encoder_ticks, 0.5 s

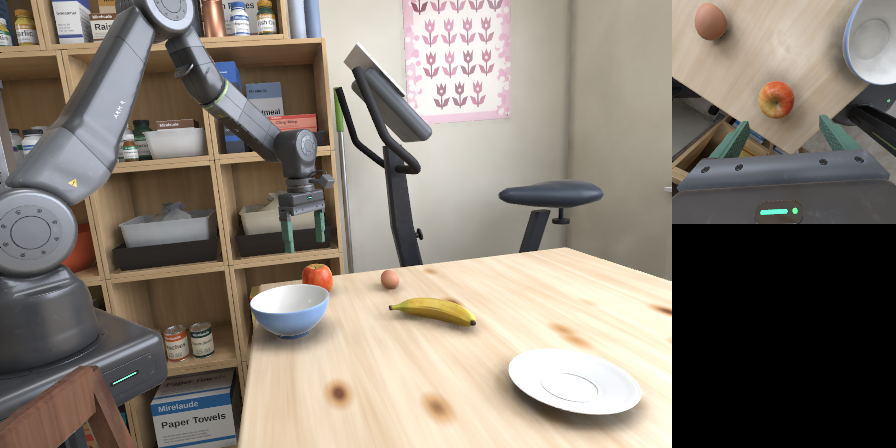R joints -90 44 82 0 54 90, 126 523 127, 0 -1 -100, 0 -100 1, 100. Torso joints 427. Camera 756 -169 338, -60 78 -18, 80 60 -8
1026,2550,2985,2050,2660,3069,100,427

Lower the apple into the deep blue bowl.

1041,2599,2967,2047,2626,3055,100,427
